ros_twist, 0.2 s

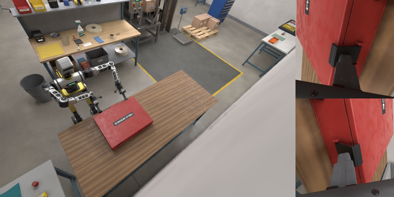R 473 113 90, 82 0 -57, 57 0 82, 0. L 493 456 92, 82 0 -58, -58 0 -82, 0. Base. Camera 1347 -109 1512, -39 45 -80, 62 77 13

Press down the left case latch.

right_twist: {linear: {x: 0.000, y: 0.000, z: 0.000}, angular: {x: 0.00, y: 0.00, z: 0.00}}
right_gripper: {position: 0.000}
left_twist: {linear: {x: -0.026, y: 0.001, z: -0.005}, angular: {x: 0.00, y: 0.04, z: 0.01}}
left_gripper: {position: 0.000}
cmd_vel: {linear: {x: 0.000, y: 0.000}, angular: {z: 0.00}}
